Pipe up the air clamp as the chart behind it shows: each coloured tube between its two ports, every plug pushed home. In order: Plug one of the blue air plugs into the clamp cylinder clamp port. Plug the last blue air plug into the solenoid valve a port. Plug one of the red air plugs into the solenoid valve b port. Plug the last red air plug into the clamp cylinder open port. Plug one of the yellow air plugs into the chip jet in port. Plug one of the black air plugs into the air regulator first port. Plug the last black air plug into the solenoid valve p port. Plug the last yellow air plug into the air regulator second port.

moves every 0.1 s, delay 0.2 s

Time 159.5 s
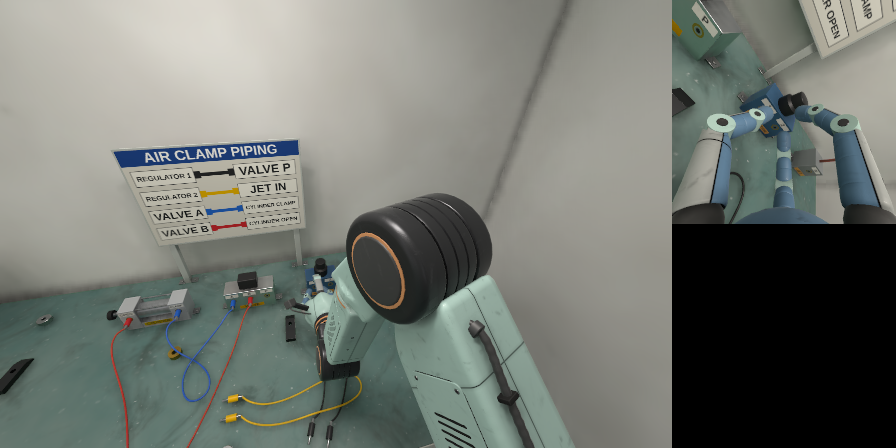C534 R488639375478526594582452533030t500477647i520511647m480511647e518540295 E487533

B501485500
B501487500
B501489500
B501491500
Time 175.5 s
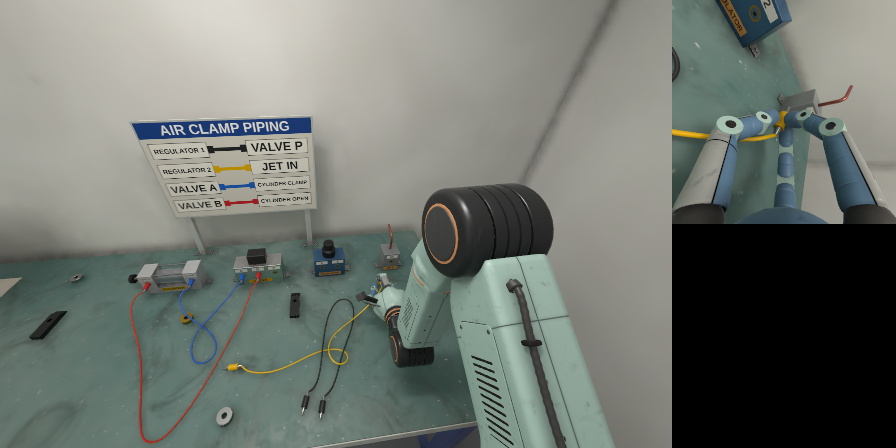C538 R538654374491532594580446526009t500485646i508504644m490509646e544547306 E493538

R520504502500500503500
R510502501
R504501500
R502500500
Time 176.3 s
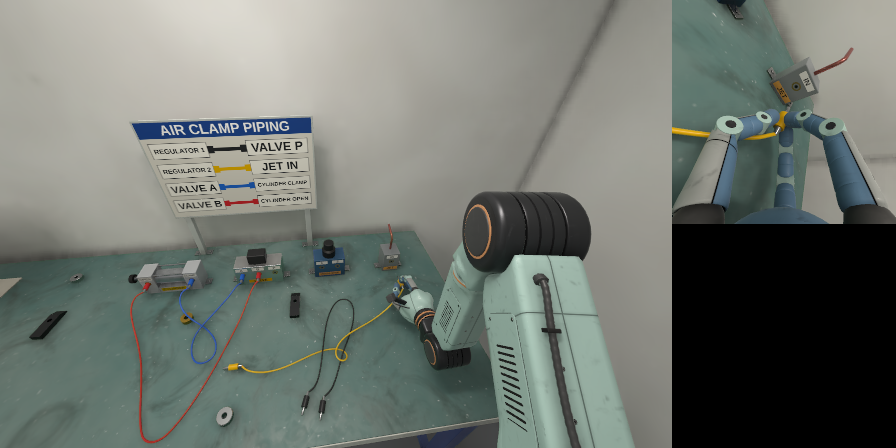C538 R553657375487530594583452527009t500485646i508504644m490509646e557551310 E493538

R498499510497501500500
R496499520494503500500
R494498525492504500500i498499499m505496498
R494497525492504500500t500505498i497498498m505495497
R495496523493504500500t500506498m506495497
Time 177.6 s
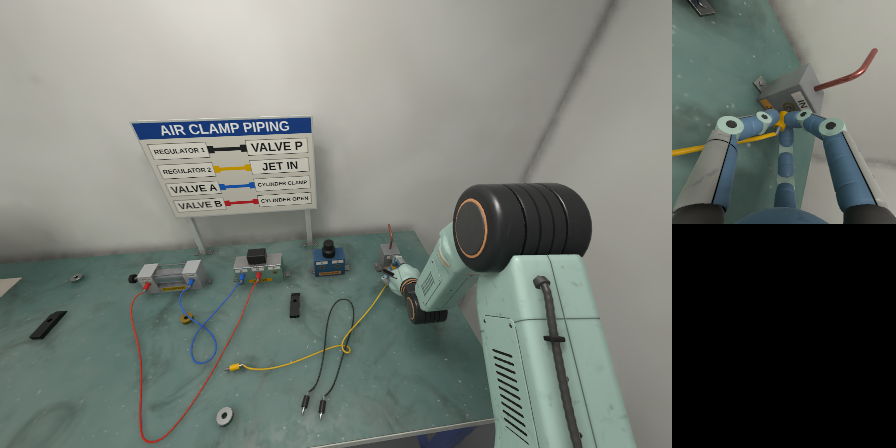C538 R550656392494544589586456527009t500485647i508504644m490509646e551547306 E493538

R500500502
R500500503
R499500503
Rt500505498i498499499m505495497
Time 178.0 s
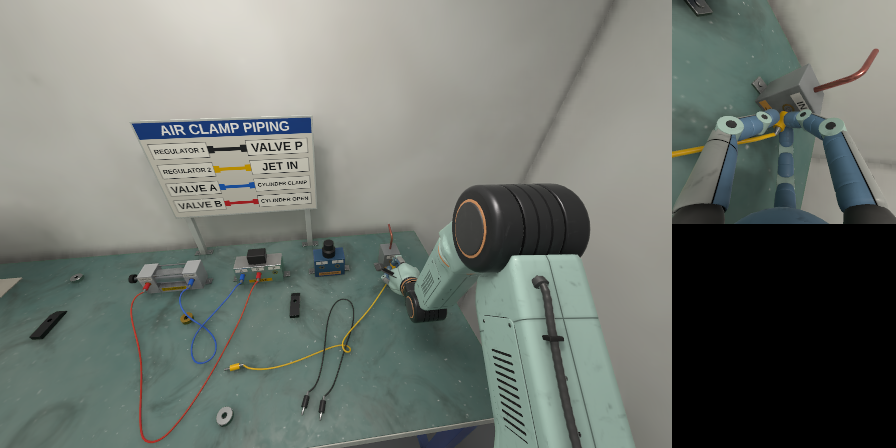C538 R550656393494545589586456527008t500485647i508504644m490509646e551547307 E493538

R500500502t500506497i497498498m506495496
hold
R500500502
Rt500508496i494497497m508494495
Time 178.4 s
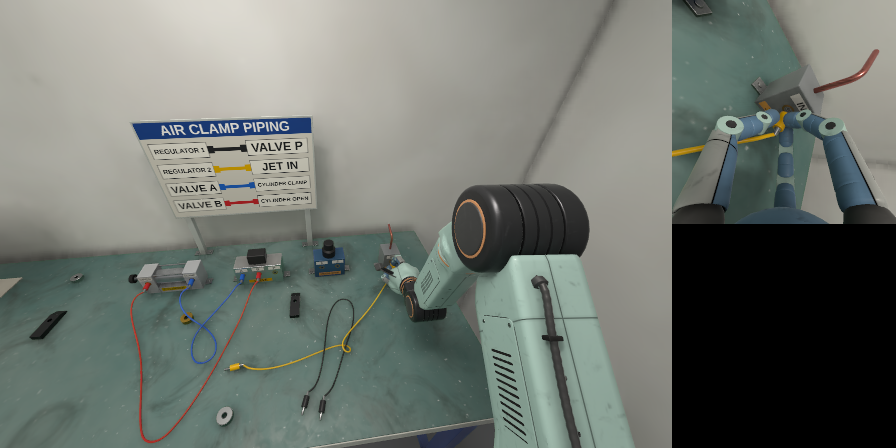C538 R550656393494545589586456527008t500485646i507504644m490509645e551547307 E493538

Rt500514493i488493492m515489490
R500500502t500518490i482490488m520486486
R500500503i482490487m520486486
R500501503t500518490
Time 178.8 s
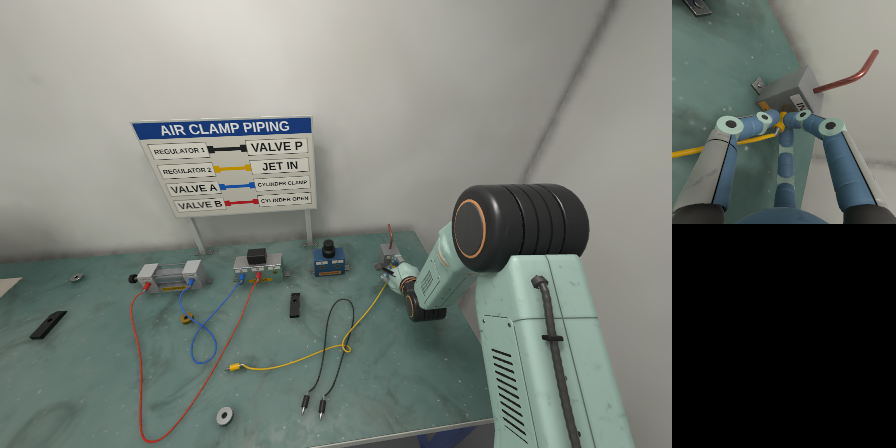C538 R550656393494544589586456527007t500486646i507504643m491509645e551547307 E493538

R499502504i485492489m516485487
R499500504
R499500504t500499503i504504506m496497504
R500500504t500500503
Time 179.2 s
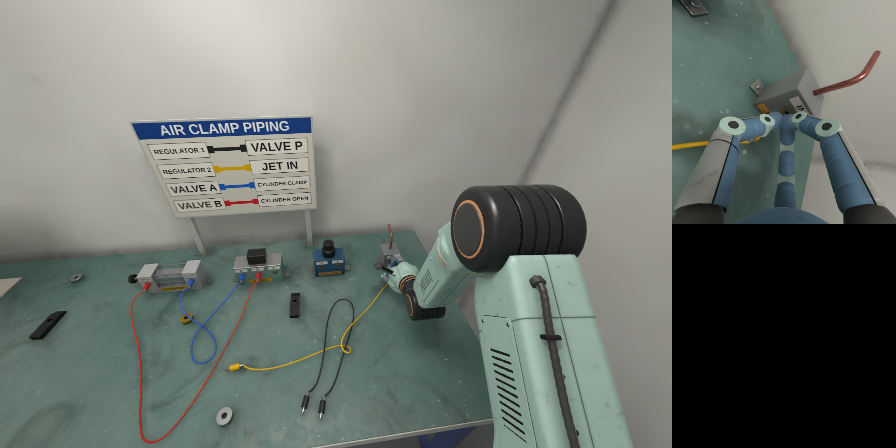C538 R550656394494544589586456527000t500490644i503500641m496507643e551547307 E493538

R500500505t500501502i503503505m498497503
R499499505t500505500i498500502m504496500
R499500504t500506500
Rt500505498i497498499m506497497
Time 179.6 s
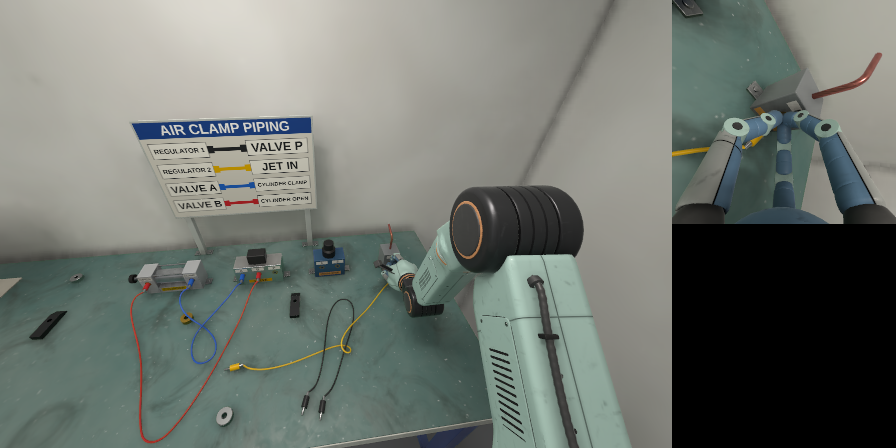C538 R550656396494545589586456527001t500490647i506503646m492505647e551548307 E493538

R500501501t500511494i491494494m514493492
Rt500518490i482489487m522488485
R500500501t500522486i476486481m527485479
Rt500521487
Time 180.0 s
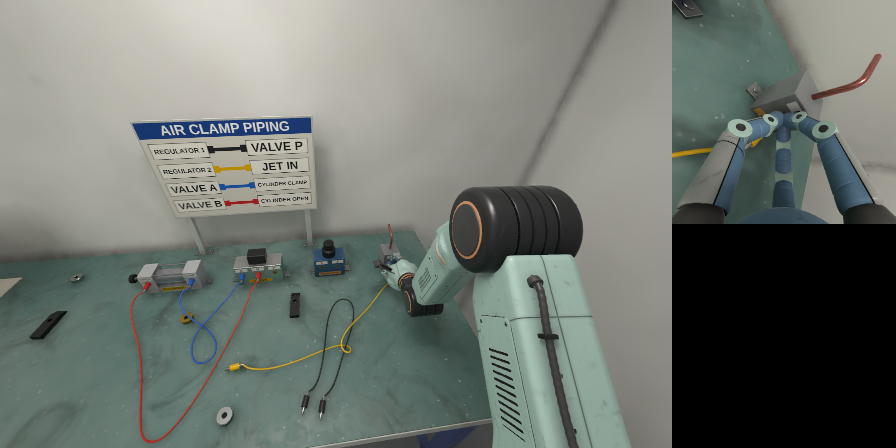C538 R550656396494544589586456527000t500492647i504503646m493503647e551548307 E493538

Rm526486480
hold
R499500497499503500500t500516490i482489486m521489484
R498501493498507500500t500501496i497498495m506498494
R497502489497511500500t500488499i512507500m491507499
R496502486497513500500t500485500i515509501m487509500
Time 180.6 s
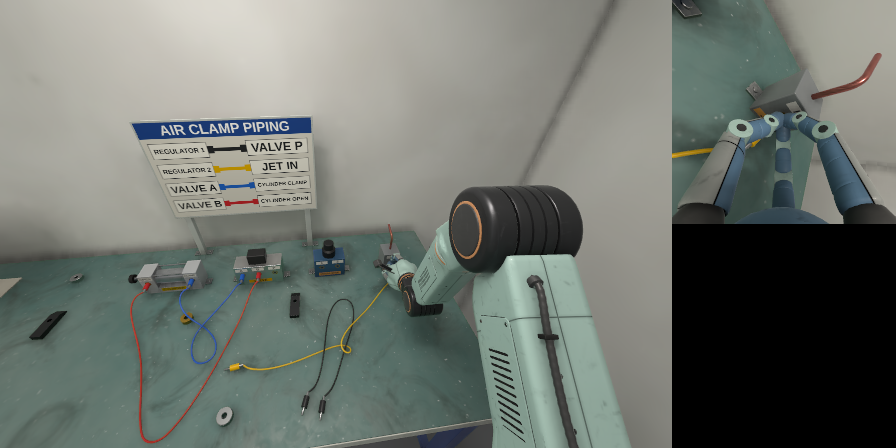C538 R549656396496545589586456526000t500493647i504502646m494502647e550548307 E493538

R496502485496514500500
R496502485496515500500
R495502484496515500500
R496502484496515500500
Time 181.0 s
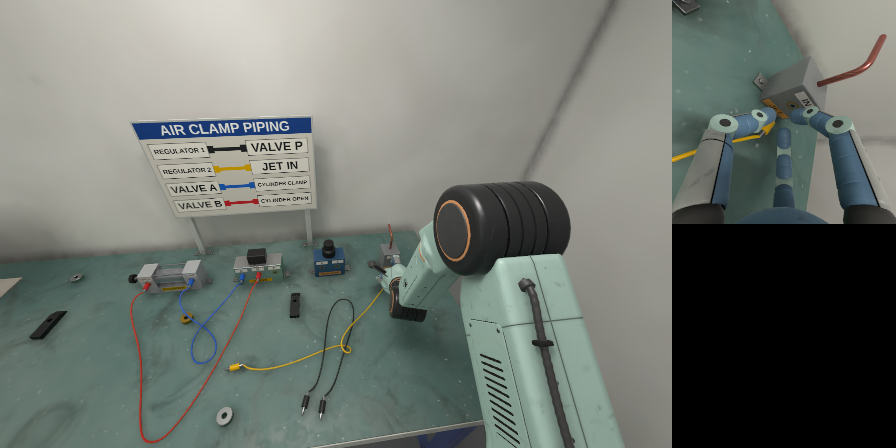C538 R548657390512549586590457512023t500479646i516510646m484510646e544545305 E493538

R497502488497512500500
R498501492498508500500
R499501495499505501500
R499500497499503501500
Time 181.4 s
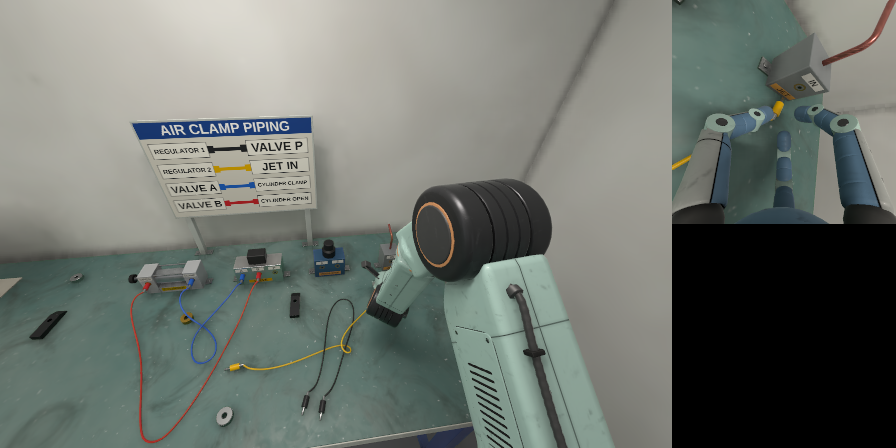C538 R547658384529553580590458496029t500477647i519511647m480511647e537544302 E493538

R500500499499502500500
R500500500
hold
hold
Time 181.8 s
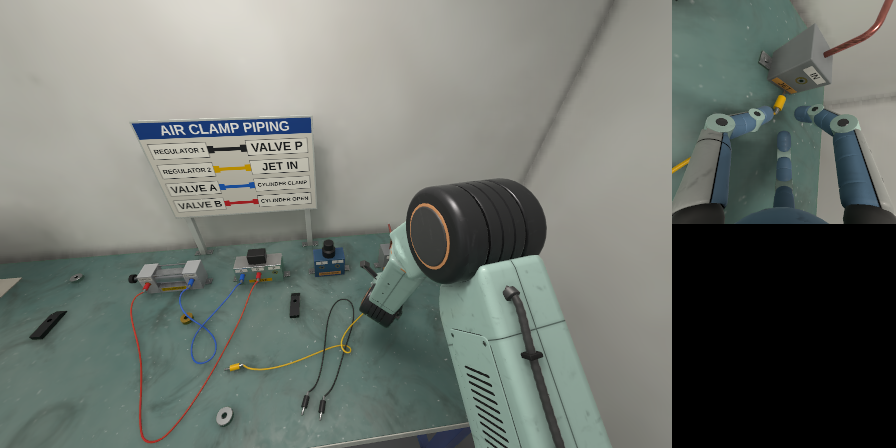C538 R547658382533555577590458491029t500477647i519511647m480511647e536544302 E493538

hold
R502500504500497500500t500502499i498499499m502499499
R504500509501493500500t500505498i494496497m507496497
R505501511501491500500t500502499i497498499m503498499
R505501511500490500500t500504499i495497498m505497498
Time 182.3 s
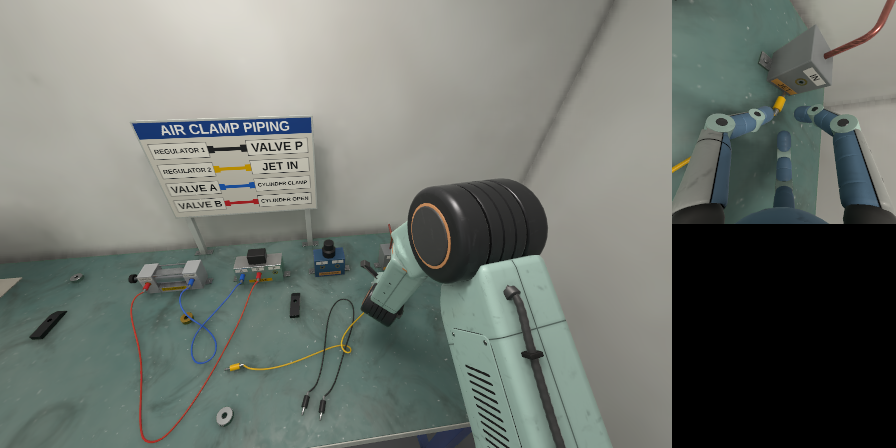C538 R547658383530555578591458494027t500478646i519511646m481511646e536544302 E493538

R505501511500490500500t500498502i503502502m497502502
R506502511500490500500
R505505511500491500500t500497501
R504509509500493500500
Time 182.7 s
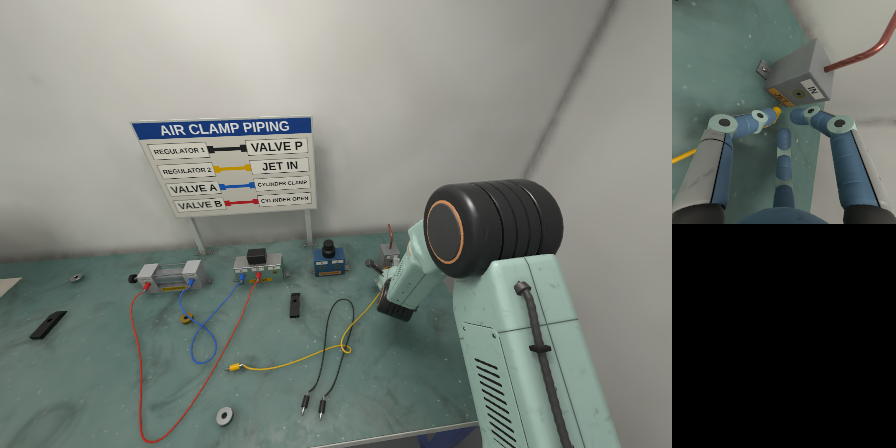C538 R549659388519554582590458507021t500480646i516509645m484509646e541544304 E493538

R502511506
R501511503
R500509501
R500505500
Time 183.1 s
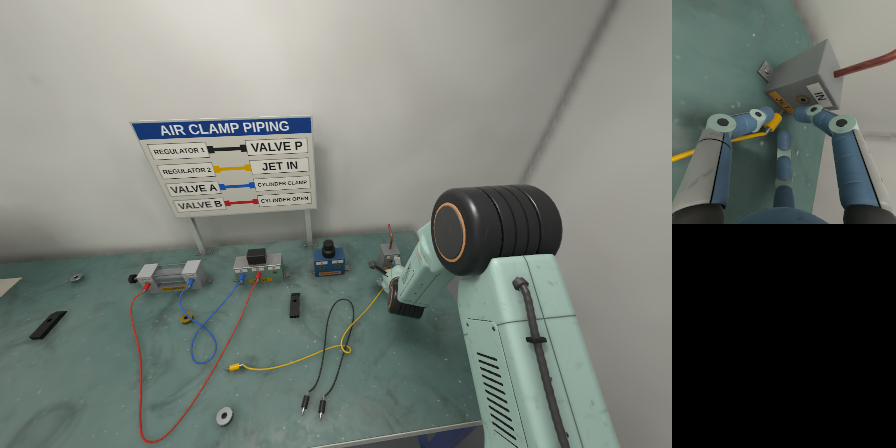C538 R550663392512554583590458514027t500478646i518511647m482511647e545548307 E493538

hold
Rm499500500
Rt500499501
hold
Rt500503501i496497500m504497500
R500501500t500504500
Rt500505500i495497500m504497500
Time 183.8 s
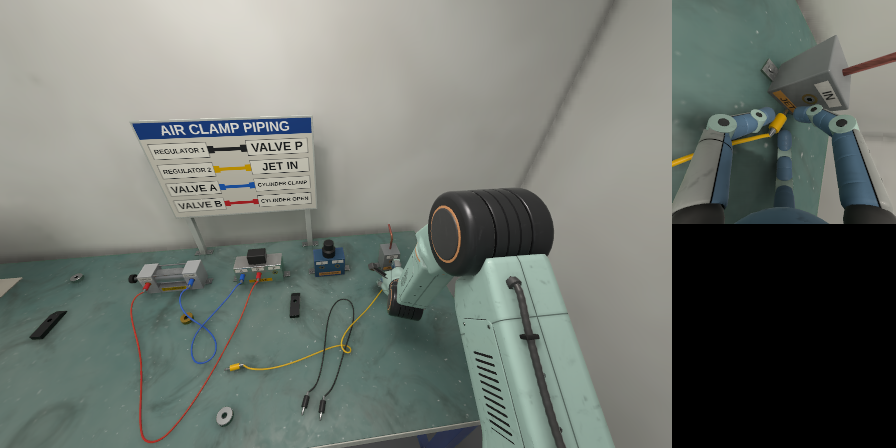C538 R550664392512554583590458514026t500480646i518511647m482511647e545550308 E493538

Rt500505500i495497500m505497500
R500501500t500502499i496498498m504498498
Rt500505498i493496496m507495496
R500501500
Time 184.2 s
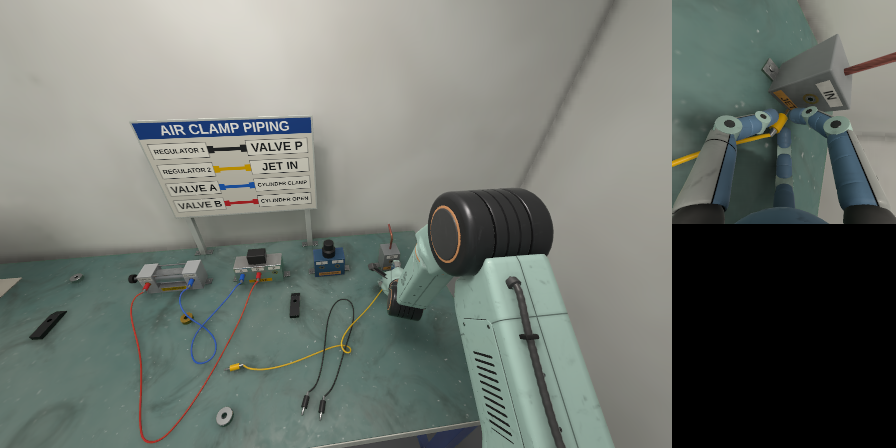C538 R550664392512554583590458514015t500485647i514507647m486508647e545550308 E493538

R500501500t500506498i495498498
R500501500m505494497
hold
hold
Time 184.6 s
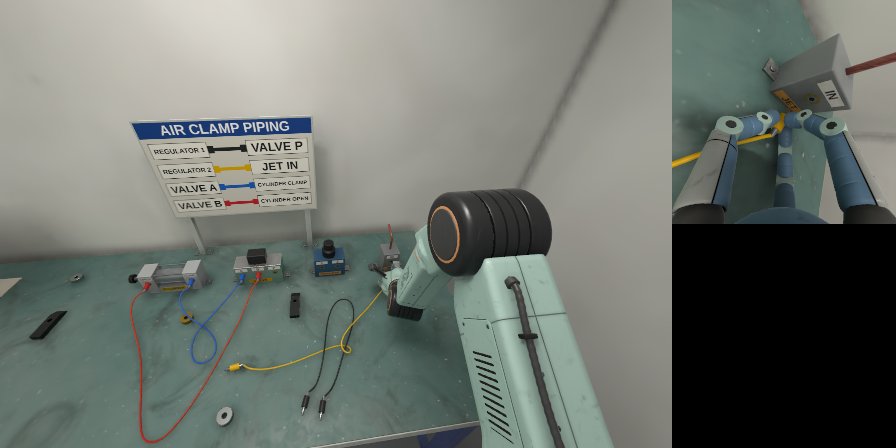C538 R550665392512554583590458514008t500486646i507504643m489509646e545550308 E493538

Rm505492497
R500501500t500505497i499499499
hold
hold
R501498500
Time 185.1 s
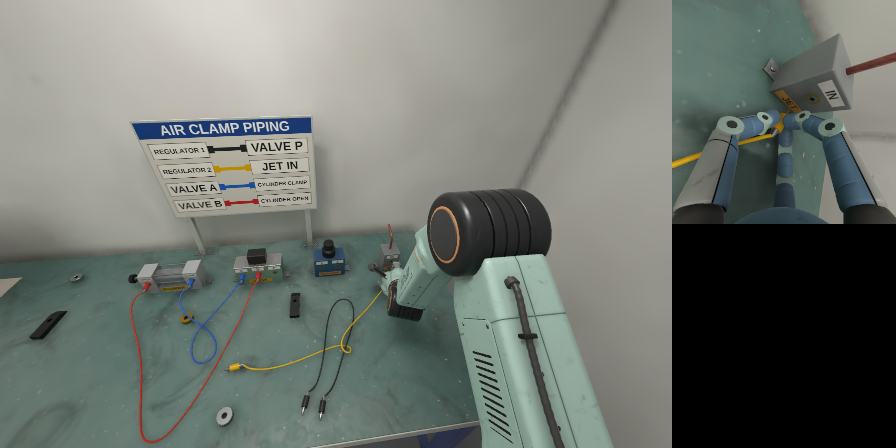C538 R550665392512554583590458514007t500487646i506504643m489509646e545550309 E493538

R501495500
R500491500
R500490500
R500487500
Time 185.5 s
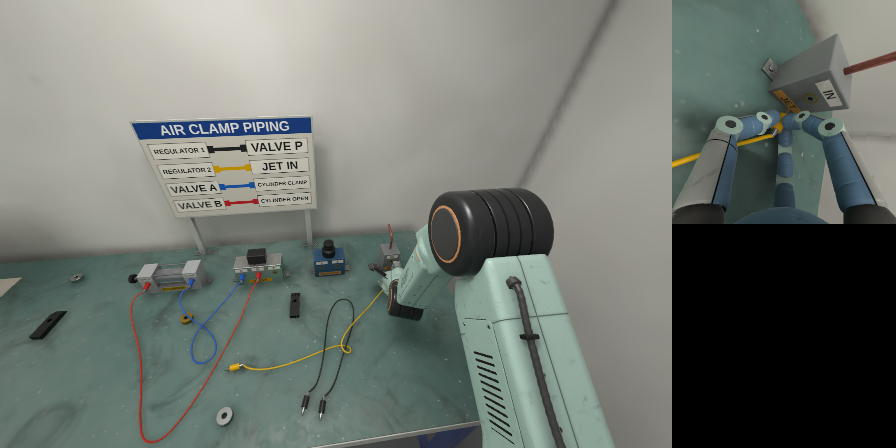C538 R551664392512554583590458514007t500486646i505503642m489508646e545549308 E493538

R500485500
R500486500m504492496
R500488501
hold
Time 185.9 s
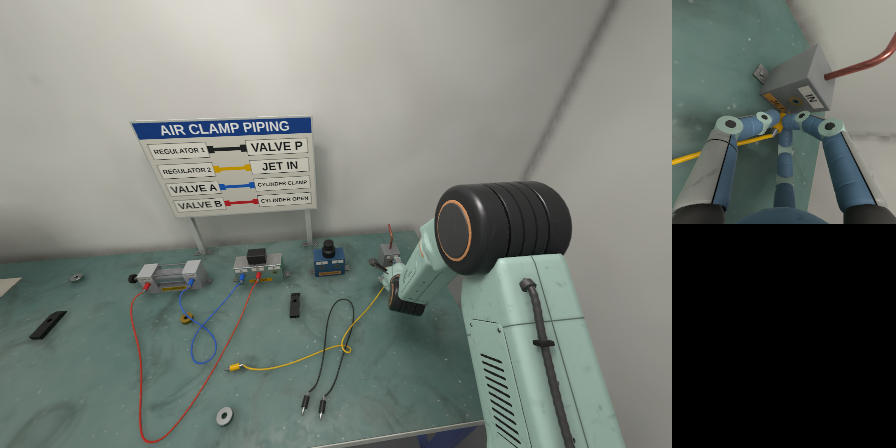C538 R551659392512554583590458514006t500486646i505503642m489508646e545545305 E493538

R500498500
hold
hold
R492491499500499500500
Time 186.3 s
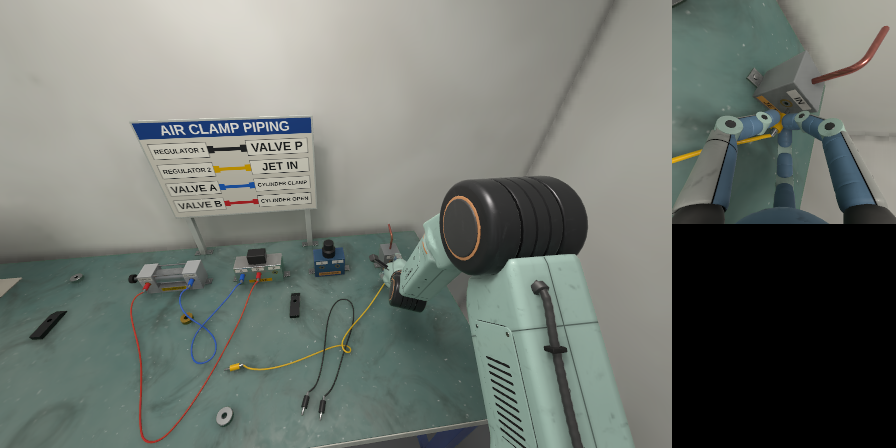C538 R551655392512554583590458514007t500486646i505503642m489508646e545543303 E493538

R483482498501499499500
R473478497501498496500m504492497
R463478496501497494500
R455483495502496492500
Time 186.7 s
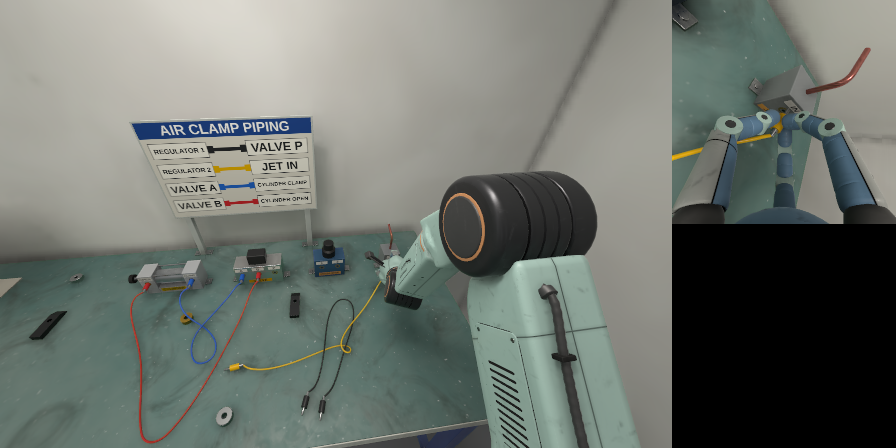C538 R546650391512553584589456515007t500486646i505503642m489508646e544540300 E493538

R450489494503495490500
R448493494504494489500
R447495493504494488500
R448495494505494489500
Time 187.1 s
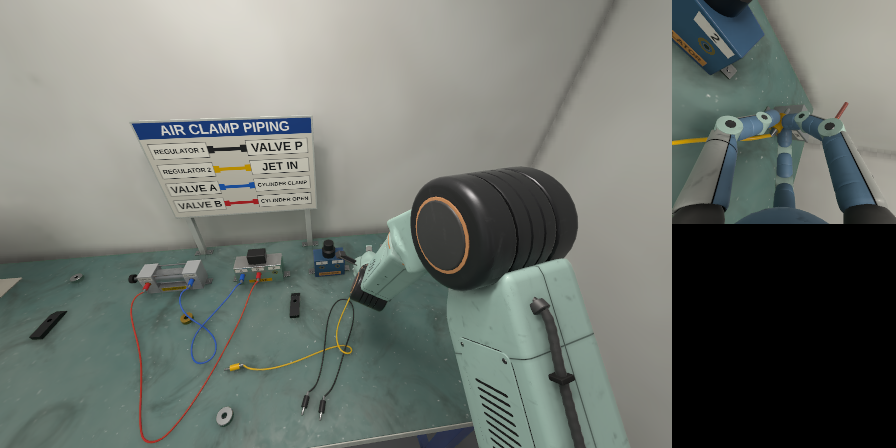C538 R526643389513549586581444519007t500486646i505503642m488508646e535537295 E493538

R448495494505493489500
R449497495505493489500
R450498497505493489500
R455500506504494491500
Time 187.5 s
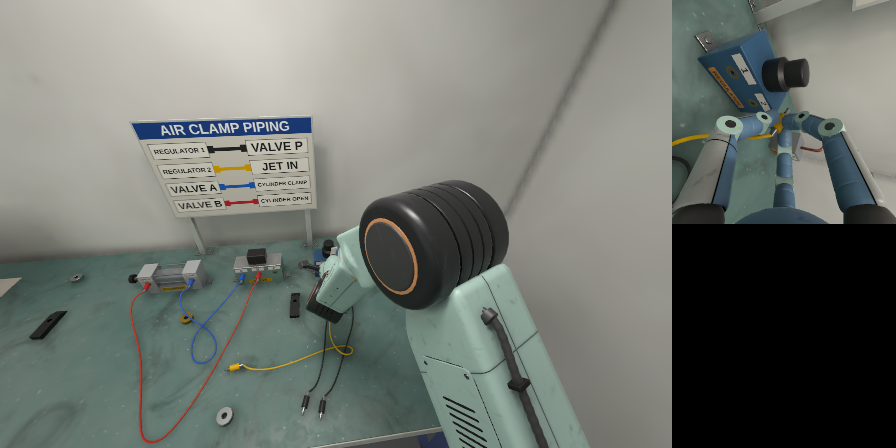C538 R503641387513541591568430522007t500486646i505503642m488508646e522541294 E493538

R464503515503495493500
R478505519502496495500
R491505518
R498503511501499499500
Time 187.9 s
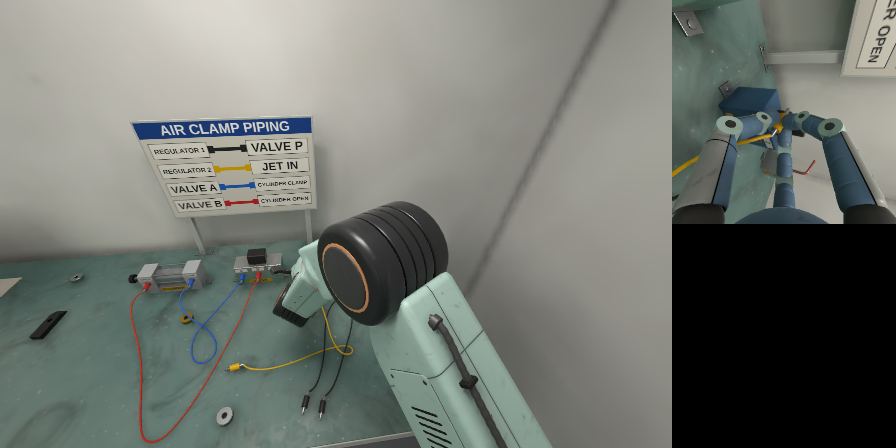C538 R485642391510534593556420523007t500486646i505503642m488508646e512548295 E493538

hold
hold
R500499500
hold
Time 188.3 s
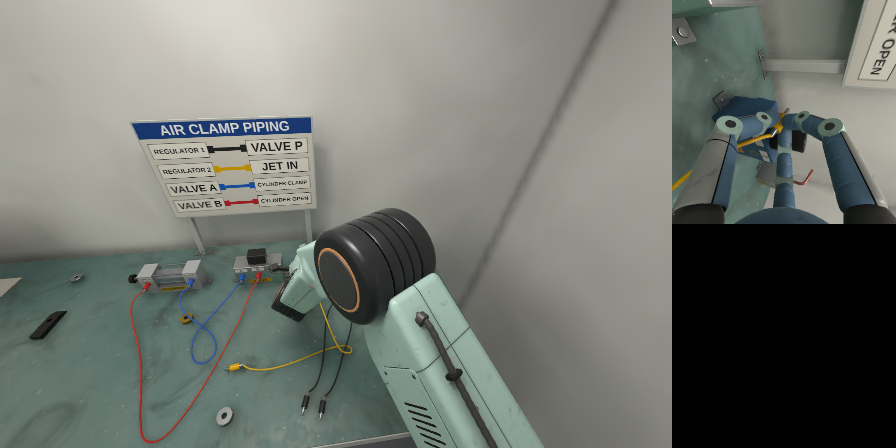C538 R484643395509533594554419523007t500486646i505503642m488508646e511552298 E493538

R500501500t501505498i501500501m503492498
R501506500t501504498i502501501m502494498
R501510500t501503499i503502502m502495498
R500509500m502496498
R500506500t500502499i503502501
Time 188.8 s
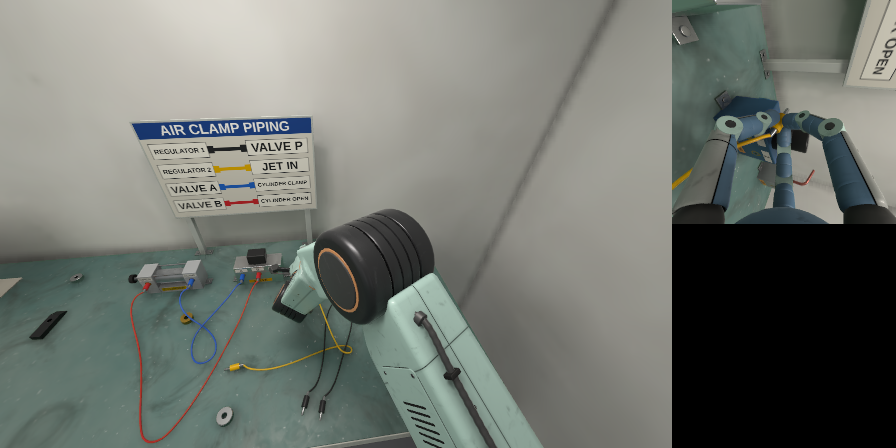C538 R484644395509533594554419523008t500486646i506503643m487507647e510552298 E493538

R501505500i502501501
R501505500m501495499
R501506500t500501500
R500506500
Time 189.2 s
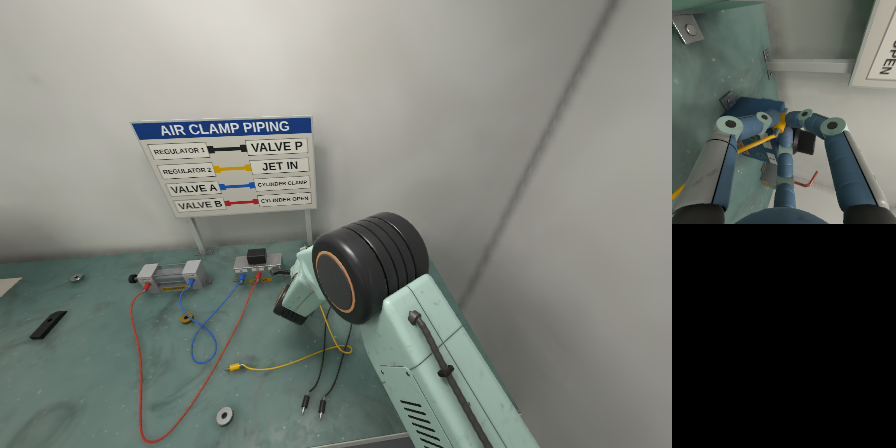C538 R484646395509533594554419523010t500486646i509505645m489510646e510554299 E493538

Ri500501500
hold
hold
hold
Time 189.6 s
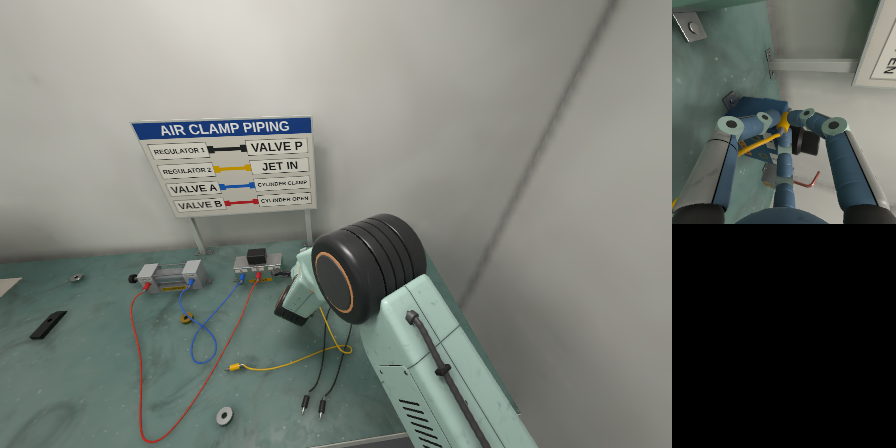C538 R484647395509533594554419523012t500487646i511507645m487509647e509555300 E493538

Rt500503499i494496497m506493496
R500501499t500504498i493495496m507492495
R501495496499500501500
R504490491500499502500
R513491481500499505500t500503499i495498498m506496497
R521498472500499507500t500503499i497499499m505498498
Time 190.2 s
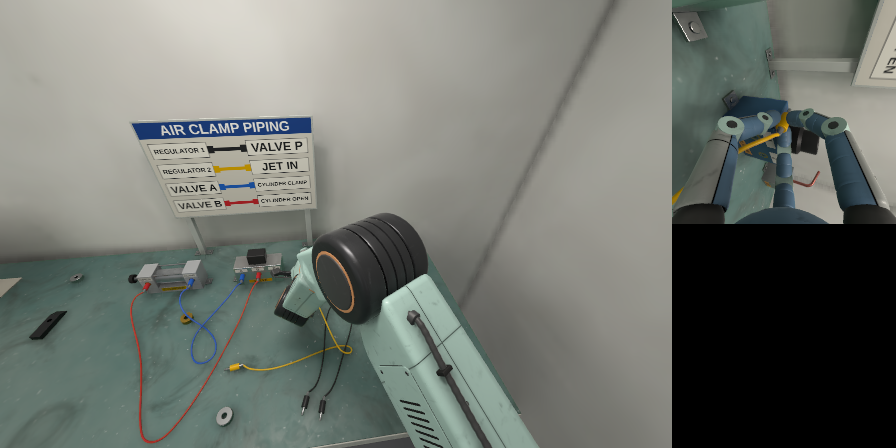C538 R484647394509533594555420523010t500487646i510505645m487507646e510554299 E493538

R525501467500499508500m506498498
R526502467500499508500t500505498i496498498m507497497
R529503471501499509500i495497497m508496496
R533505476501498509500t500506498i494497497m508495496
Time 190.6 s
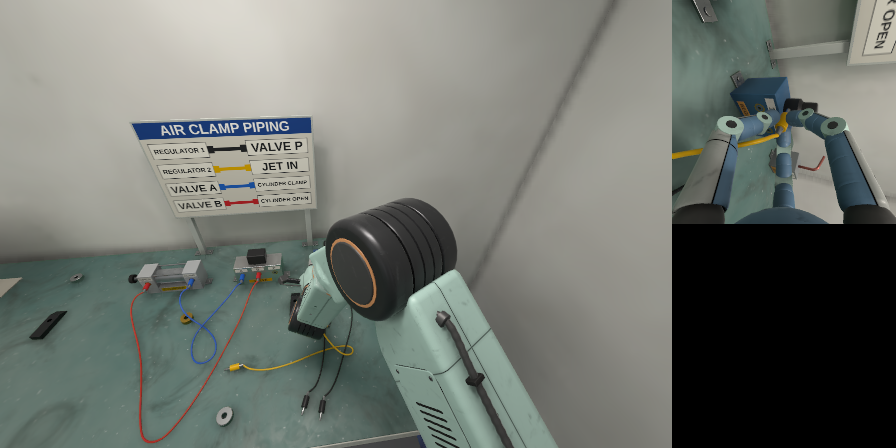C538 R492645383504534594562425524011t500486646i510506645m487507646e515546295 E493538

R537507486500499507500
R540508494500499507500t500504498i495498498m507496497
R541508499500499507500i496498498m506496497
R542509502500499506500
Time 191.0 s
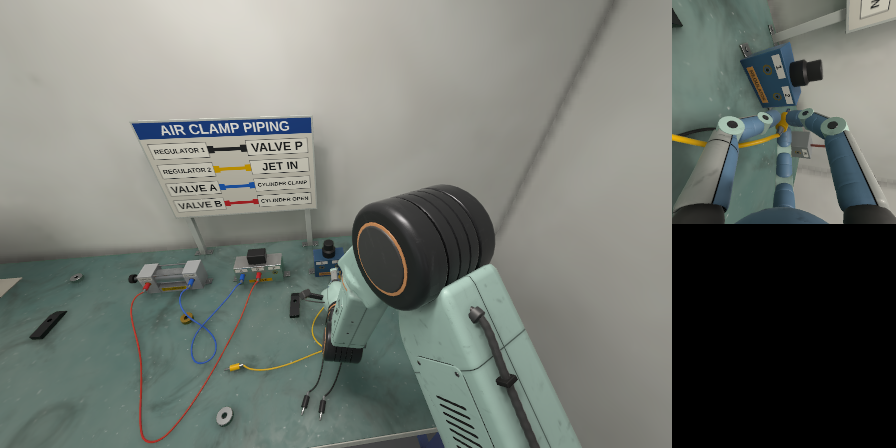C538 R506647373498533594570433525010t500487646i510505645m488507646e522543296 E493538

R542509503500499506500i496498498
R542509503501500506500
R541509503501500506500
R541509503500499506500
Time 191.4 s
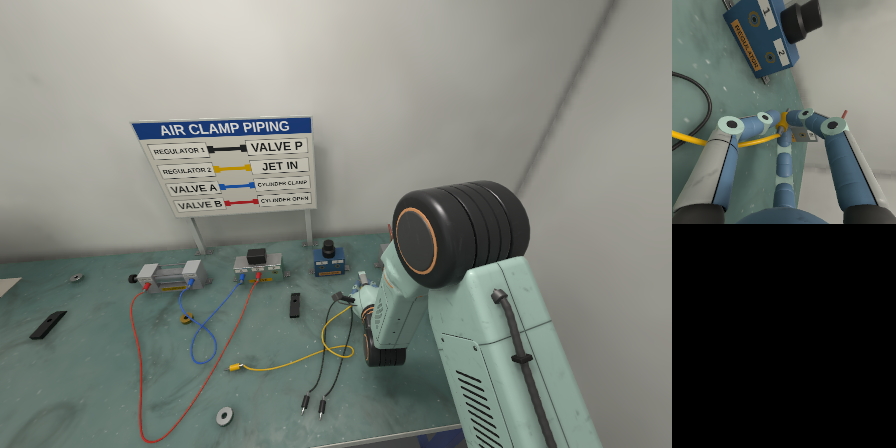C538 R524651373493532594576441526010t500487646i510506645m488507646e534544302 E493538

R542509503500499506500
R540509502500499505500
R530506502500499504500
R521504502500500503500
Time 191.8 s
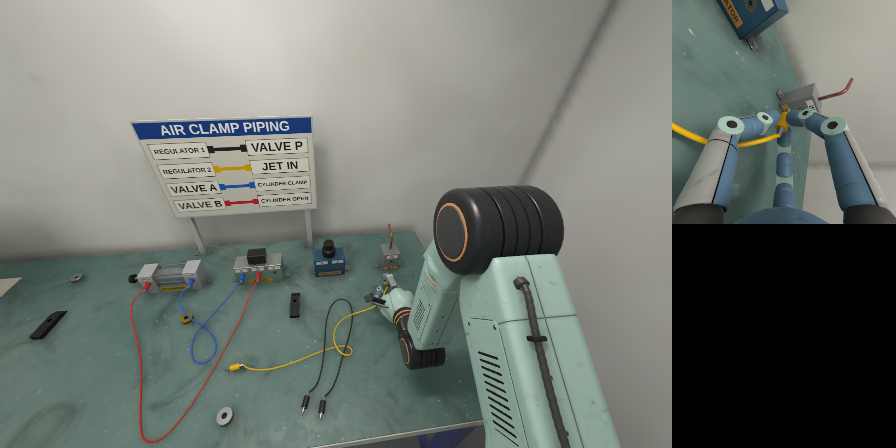C538 R542654374489531594581448527010t500487646i510506645m488507646e548549308 E493538

R511502501500500502500
R504501500
R501501500
hold
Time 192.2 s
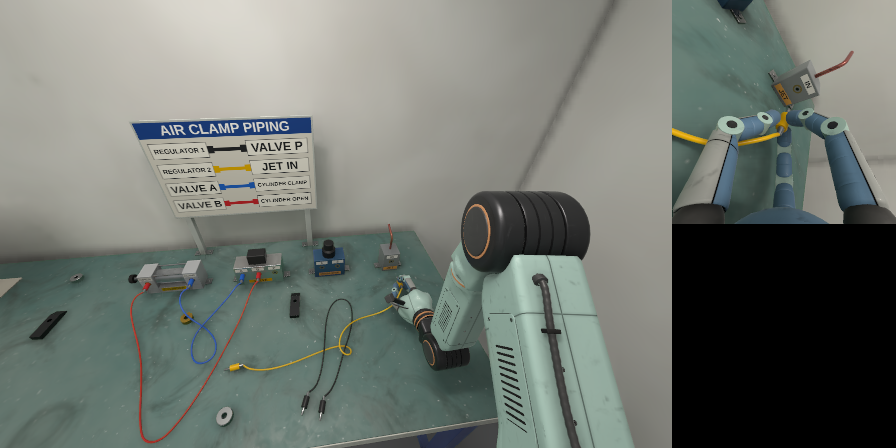C538 R552656374486530594584452527010t500487646i510506645m488507646e557551309 E493538

R500500500
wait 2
R498500510500501500500
R497500521
R496500526501501500500
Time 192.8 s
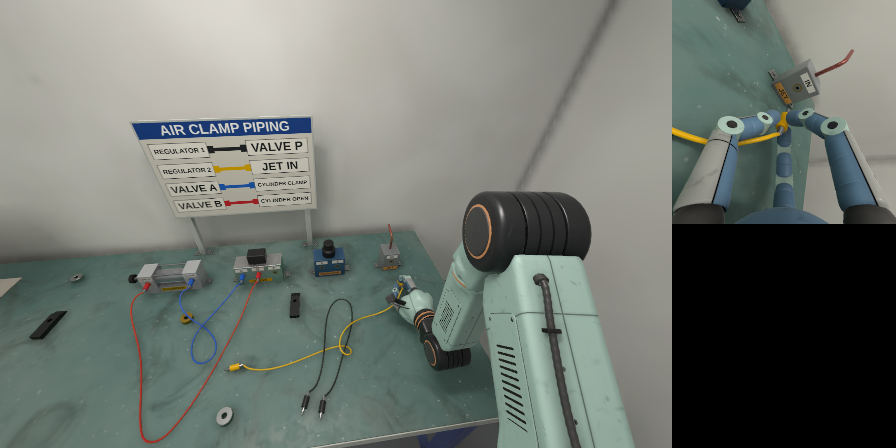C538 R552657374486530594584452527010t500487646i510506645m488507646e557551310 E493538

R496500525
R496499523500501501500
R497499520500502501500
R498500514
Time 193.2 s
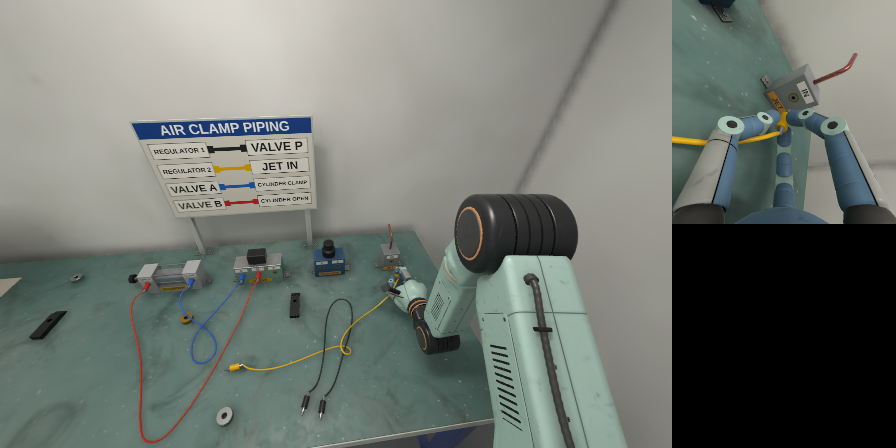C538 R551657384488529595584452526010t500487646i510506645m488507646e555553311 E493538

R499500508
R501501504
R501501502
R501501502
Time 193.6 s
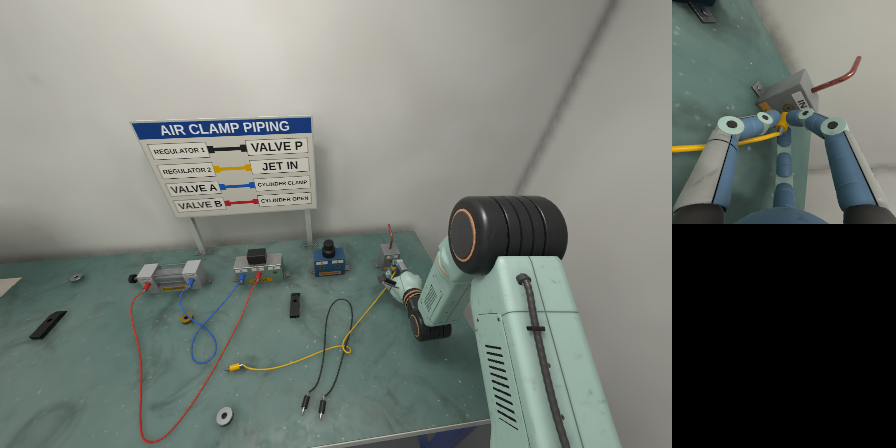C538 R550657391489529595585453524010t500487646i510506645m488507646e553554311 E493538

R500500503
R500500503
R500500503
R500500503
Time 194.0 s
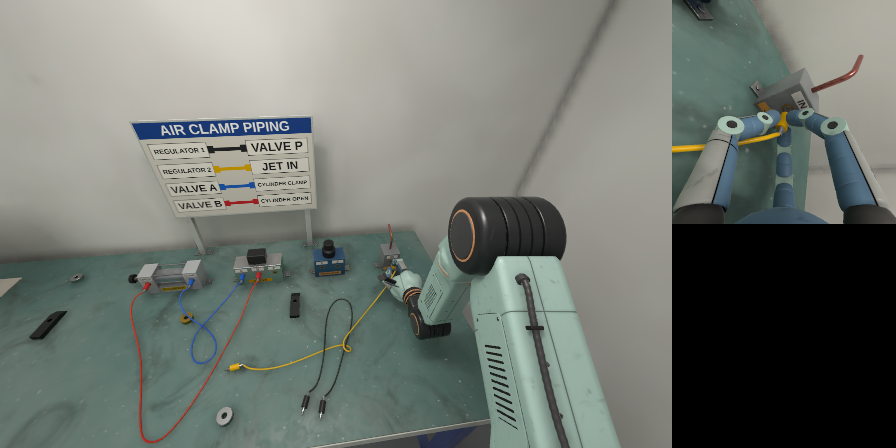C538 R550657392489529595585453524010t500487646i510505645m488507646e554554312 E493538

R499500503i495498498m507496497
Rt500505498i494497497m508495496
Rt500506498m509495496
Ri494497497
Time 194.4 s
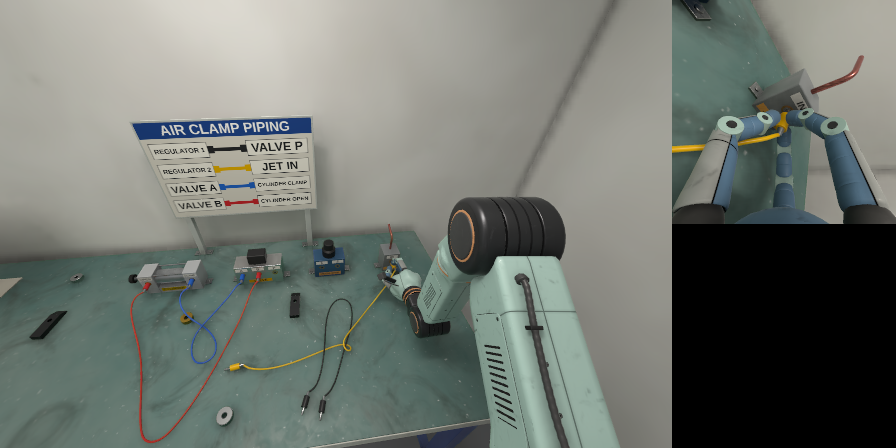C538 R550657393489529595585453524010t500487646i510505645m488507646e554555312 E493538

hold
Rt500507497i491496496m511493494
Rt500513493i484491491m518489489
Rt500518490i479488486m523486484
R500500503i479489485m524486483
R500500504
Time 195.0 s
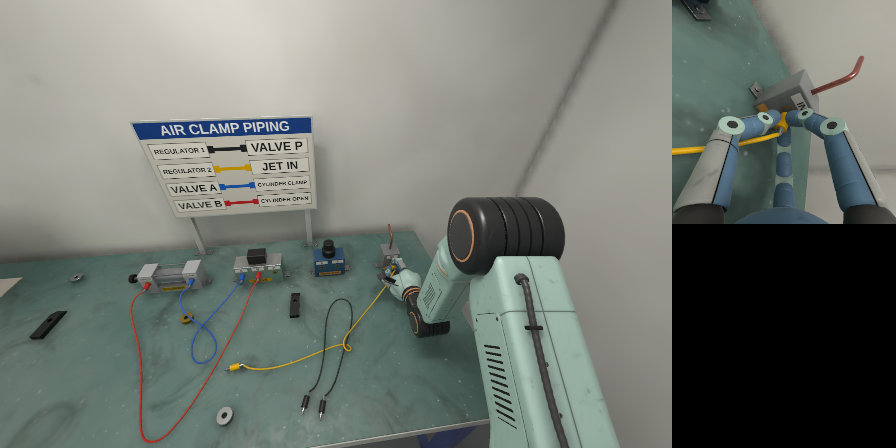C538 R550657393489529595585453524009t500487646i509505645m488507646e553555312 E493538

R499500505
R499500506
R500500506
R500500506
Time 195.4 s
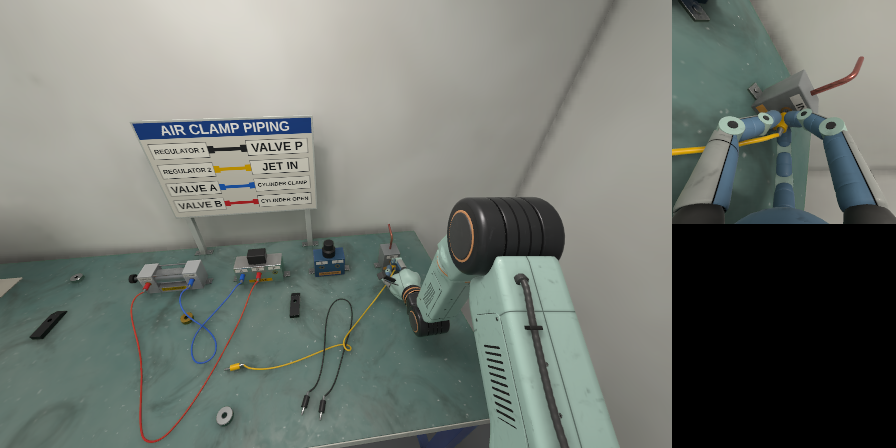C538 R550657394489529595585453524008t500488646i509504645m489507646e553555312 E493538

R499501508
R499501509
R499500509
R499501508
